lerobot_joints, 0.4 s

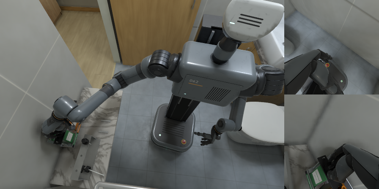R joints -4 45 27 106 21 -82 35, 459 -640 982, 7 -8 -99, 66 -74 10, 24, tips 11 26 123, 25 66 124, 6 68 124, -14 42 57. L joints -55 15 -8 118 -151 50 -109, 195 139 662, 11 -76 -64, -26 -64 72, 96, tips 17 13 122, 29 -106 123, 6 -107 125, -18 -107 121. Torso joints 655. Base. Camera 510 -174 1700, -46 -15 -87, -28 96 -2
{"right_j1.pos": -3.8, "right_j2.pos": 44.9, "right_j3.pos": 27.3, "right_j4.pos": 106.1, "right_j5.pos": 21.1, "right_j6.pos": -82.1, "right_j7.pos": 35.0, "right_grip.pos": 26, "right_thumb_x.pos": 11.1, "right_thumb_y.pos": 26.2, "right_thumb_z.pos": 122.6, "right_index_x.pos": 25.3, "right_index_y.pos": 66.4, "right_index_z.pos": 123.9, "right_middle_x.pos": 5.6, "right_middle_y.pos": 67.9, "right_middle_z.pos": 124.0, "right_ring_x.pos": -13.5, "right_ring_y.pos": 42.4, "right_ring_z.pos": 56.9, "left_j1.pos": -55.3, "left_j2.pos": 15.4, "left_j3.pos": -7.9, "left_j4.pos": 117.9, "left_j5.pos": -151.2, "left_j6.pos": 49.8, "left_j7.pos": -108.9, "left_grip.pos": 100, "left_thumb_x.pos": 16.9, "left_thumb_y.pos": 12.6, "left_thumb_z.pos": 122.0, "left_index_x.pos": 29.1, "left_index_y.pos": -106.0, "left_index_z.pos": 123.5, "left_middle_x.pos": 5.6, "left_middle_y.pos": -106.9, "left_middle_z.pos": 124.6, "left_ring_x.pos": -18.0, "left_ring_y.pos": -107.0, "left_ring_z.pos": 121.0, "t1.pos": 654.9, "forward.pos": 0.0, "left.pos": 0.0, "turn_left.pos": 0.0}

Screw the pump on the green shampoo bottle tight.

{"right_j1.pos": -4.6, "right_j2.pos": 46.0, "right_j3.pos": 29.8, "right_j4.pos": 106.6, "right_j5.pos": 26.7, "right_j6.pos": -80.9, "right_j7.pos": 28.8, "right_grip.pos": 33, "right_thumb_x.pos": 11.5, "right_thumb_y.pos": 21.1, "right_thumb_z.pos": 122.8, "right_index_x.pos": 25.9, "right_index_y.pos": 71.6, "right_index_z.pos": 124.0, "right_middle_x.pos": 5.6, "right_middle_y.pos": 72.5, "right_middle_z.pos": 124.1, "right_ring_x.pos": -13.3, "right_ring_y.pos": 41.6, "right_ring_z.pos": 57.3, "left_j1.pos": -55.3, "left_j2.pos": 15.5, "left_j3.pos": -7.9, "left_j4.pos": 117.8, "left_j5.pos": -151.2, "left_j6.pos": 49.8, "left_j7.pos": -108.9, "left_grip.pos": 100, "left_thumb_x.pos": 16.8, "left_thumb_y.pos": 12.6, "left_thumb_z.pos": 122.0, "left_index_x.pos": 29.1, "left_index_y.pos": -105.9, "left_index_z.pos": 123.5, "left_middle_x.pos": 5.6, "left_middle_y.pos": -106.9, "left_middle_z.pos": 124.6, "left_ring_x.pos": -18.0, "left_ring_y.pos": -107.0, "left_ring_z.pos": 121.0, "t1.pos": 655.0, "forward.pos": 0.0, "left.pos": 0.0, "turn_left.pos": 0.0}
